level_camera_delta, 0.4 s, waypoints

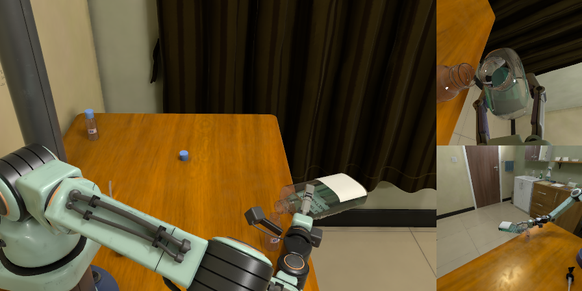R 171 512 594, 30 12 95, 15 -99 8, 48. Camera 1350, 0 54 84, 100 -1 0

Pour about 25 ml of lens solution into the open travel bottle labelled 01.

R500499500504500492491
